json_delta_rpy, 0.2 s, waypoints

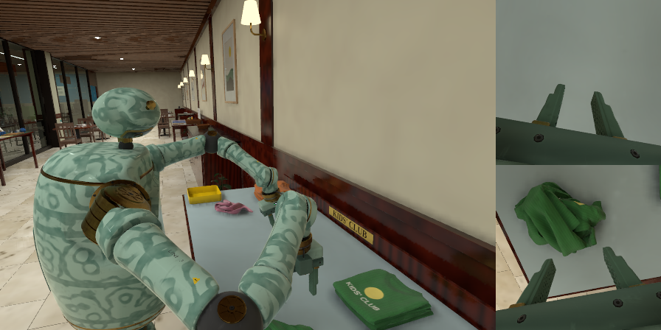R 437 -290 204, 4 0 -100, 100 1 4, 68. L 571 137 166, 26 0 -97, -97 -1 -26, 39. Base. Camera 167 -831 659, 27 93 -23, 96 -28 -3

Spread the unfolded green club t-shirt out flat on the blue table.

{"right": {"position": {"x": -16.2, "y": -26.5, "z": 4.0}, "rotation": {"roll": 0.0, "pitch": 1.7, "yaw": 0.0}, "grip": 0.65}, "left": {"position": {"x": 0.1, "y": -0.4, "z": -0.4}}, "base": {"forward": -0.1, "left": -0.4, "turn_left": 0.0}}
